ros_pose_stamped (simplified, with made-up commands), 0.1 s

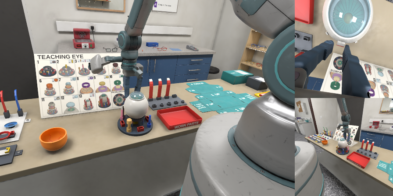R 597 102 121, -1 0 -100, 2 100 0, 30. Base. Camera -77 342 481, 79 -40 -46, -41 -91 8
pose: {position: {x: 0.5974, y: 0.1020, z: 0.1214}, orientation: {x: -0.008, y: -1.000, z: 0.001, w: 0.005}}
gripper: {position: 0.0299}
base: {forward: 0.0000, left: 0.0000, turn_left: 0.000}

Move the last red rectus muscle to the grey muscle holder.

pose: {position: {x: 0.5967, y: 0.1005, z: 0.1060}, orientation: {x: -0.007, y: -1.000, z: 0.000, w: 0.003}}
base: {forward: 0.0002, left: -0.0002, turn_left: 0.000}
